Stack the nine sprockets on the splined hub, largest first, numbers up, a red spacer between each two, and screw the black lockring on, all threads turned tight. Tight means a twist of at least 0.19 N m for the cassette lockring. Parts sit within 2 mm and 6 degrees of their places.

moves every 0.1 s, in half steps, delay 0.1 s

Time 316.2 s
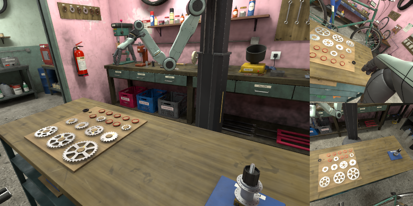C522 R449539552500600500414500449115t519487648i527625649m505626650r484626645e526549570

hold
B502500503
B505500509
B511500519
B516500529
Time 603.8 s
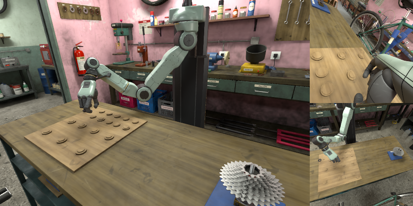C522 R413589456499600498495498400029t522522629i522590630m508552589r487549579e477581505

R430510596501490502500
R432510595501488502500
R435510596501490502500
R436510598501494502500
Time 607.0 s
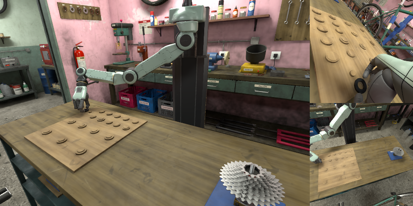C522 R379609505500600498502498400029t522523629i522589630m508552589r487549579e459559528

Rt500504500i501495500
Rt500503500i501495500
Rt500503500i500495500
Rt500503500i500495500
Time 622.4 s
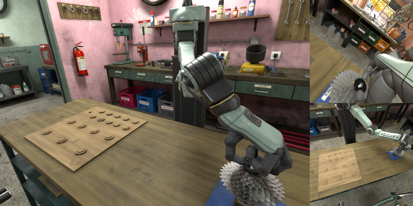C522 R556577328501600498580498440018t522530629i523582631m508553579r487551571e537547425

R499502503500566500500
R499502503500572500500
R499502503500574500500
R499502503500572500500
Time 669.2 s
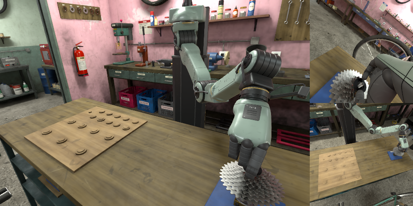C522 R555578330499600498445498417018t521531629i523582631m508554576r487552567e559560433

R503502501501566502500
R503502501501554502500
R502504499501548502500
R502504499501542502500
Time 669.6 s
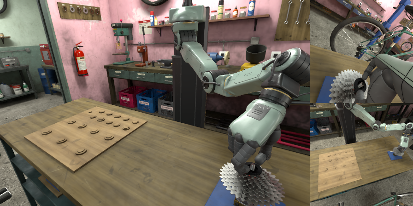C522 R556578330499600499408498460018t521530629i523581630m508554576r487552567e566547427

R500502500500534500500
R500502500500520500500t503506498
Rt503507498
hold
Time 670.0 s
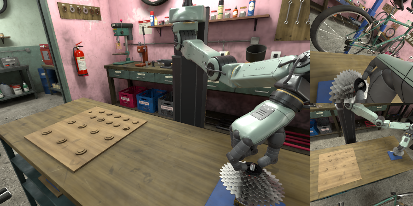C522 R556578330498600499401498485018t521530629i523582631m508554576r487552567e568533422

hold
Rt502505499i501495499
R499502498500498500500t500501500i500499500
R499504498500486500500t500499500i500501500
R499504498502474499500
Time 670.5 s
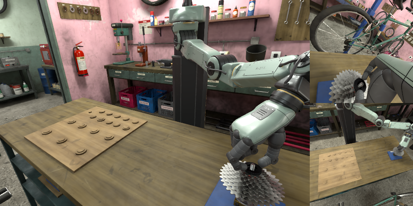C522 R556578330498600500401498484018t522530629i523581631m508554576r487552567e568533422

R499502498502464499500t500498500i500502500
R499502498500456500500
R498500501498450501500t500496500i500504500
R498500501500440500500t500497500
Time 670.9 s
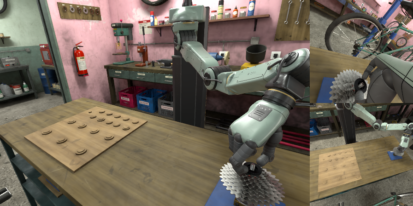C522 R556578330499600500407499464021t522529629i523583631m508554576r487552567e566547427

R497500499500430500500m500499503r500499503
R496500498500424500500m500499508r500498506
R496500498499420498500m500498509r500499506
R496500498499420498500t500501500m500500508r500499507
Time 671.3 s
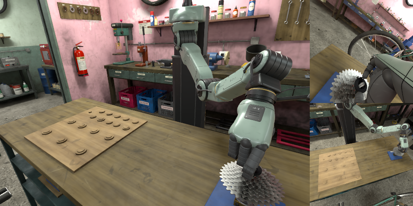C522 R556578330498600499435498424025t522525629i523587631m508553578r487551569e560561433

R497500499499420498500m500500505r500499506
R499498498499420498500m500500504r500498505
R499500496501420497500m500500502
R499500496501420497500
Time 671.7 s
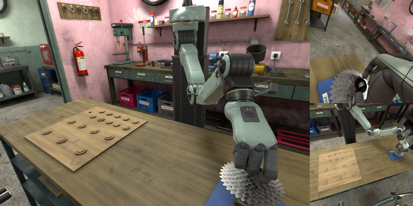C522 R555578329499600498498498400024t522526629i523587631m508552588r487549578e549565435

R498498497501422497500r500500501
R499498498501426497500
R501498497501430497500
R502498499501436497500
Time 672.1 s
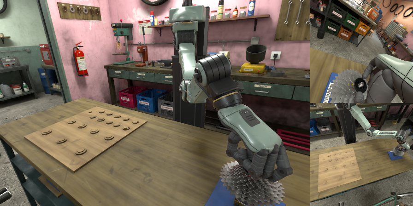C522 R555578329500600498554498416024t522526629i523587631m508552589r487548580e540557430

R500498500501448497500
R502498499500458500500
R502498499500462500500
R500498500502466499500
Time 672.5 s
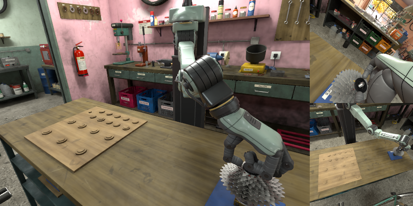C522 R556578328501600498584498445024t522526629i523587631m508552589r487548580e536543424

R500500500500474500500
R500498500500478500500
R501500502500486500500
hold
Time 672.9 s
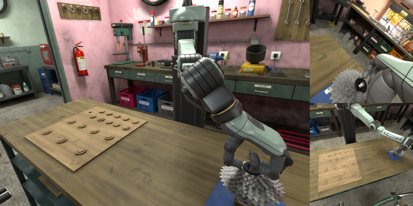C522 R556579328502600499594498466024t522526629i523587631m508552589r487548580e535527419

R500502500
hold
hold
Ri500499500
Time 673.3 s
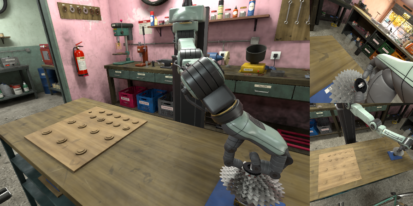C522 R556578328501600499595498467024t522526629i523587631m508552589r487548580e535525419

Rt500504500i500496500
Rt500505500i500495500
Ri500495500
Ri500498500
Rt501500499i501497499
Rt501501498i501496498m500500498r500500498
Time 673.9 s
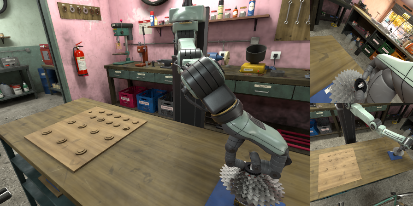C522 R556578328501600499594498467018t522530629i523583631m508552589r487548580e535525419

R498500501500506500500t501502498i501495498m500500497r500500497
R498500501500514500500m500500497r500500497
R498500501500522500500t500503500i500495499m500500497r500501497
R498500501500530500500t500504499i501494498m500500497r500501497
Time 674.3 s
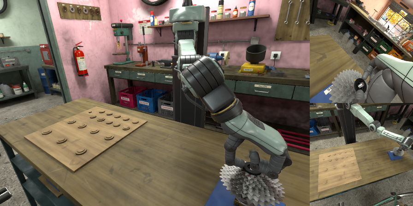C522 R556578328501600499593498463018t522530628i523582630m508552586r487548577e535531420

R498500501500534500500i501493498m500500497
R498502501500540500500t500506498i501492497r500500498
R498502501499548498500
R497502502499552498500t500507498i501491497m500500498r500501498
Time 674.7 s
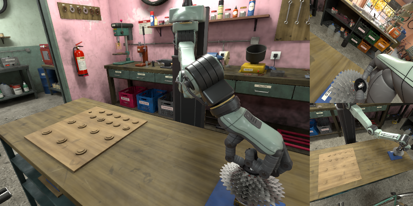C522 R556578328501600498577498436018t522530629i523582631m508552583r487549574e536546425

R498502501500556500500
R498502501501560502500t501508498i502490496m500501498r500501498
R498502501500562500500
R499502503500562500500t501509497i502489496m500500498r500500498
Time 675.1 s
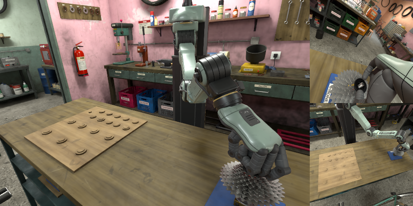C522 R556578329500600498542498409018t522530629i523582631m508553581r487550572e541559431

R499502503500562500500
R499502503500562500500t500510497i502487495m500500498
R499502503501562502500
R499502503501560502500t500511496i502486494m500501498r500501498
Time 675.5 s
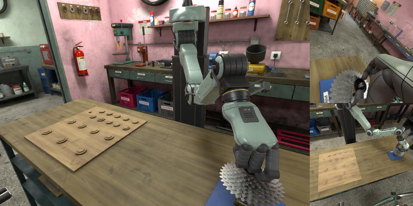C522 R555578329500600498495498400018t523531629i523582631m508553579r487550570e548565435

R499502503501560502500
R501502502501562502500
R501502502500562500500
R499502503500560500500
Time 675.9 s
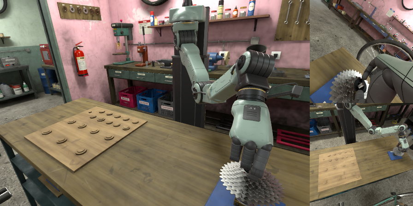C522 R556578329499600498450498413019t522530629i523582631m508554577r487551568e557563434

R499502503501558502500
R499502503501554502500
R501502504500542500500t504513495m500500499r500500499
R503502501500526500500
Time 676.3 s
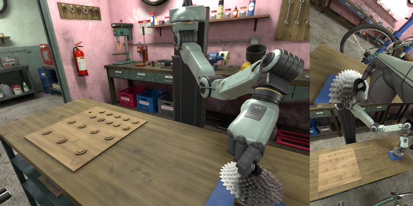C522 R555578330498600499419498441018t519530629i523581630m508554577r487551568e563555430

R503502498501512502500
hold
hold
R501502497502504499500
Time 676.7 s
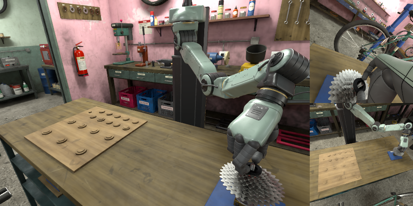C522 R555578330498600499415497448017t518531629i523580630m508554576r487551567e565552429

R501502497502510499500t507512496
R503502498500516500500
R503502498500522500500
R503502498500524500500
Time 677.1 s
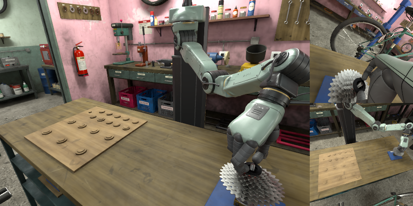C522 R555578330498600499410498456017t518531629i523580630m508554576r487551567e565550428

R504502495500524500500
R502502496500518500500
R502502496500512500500
hold
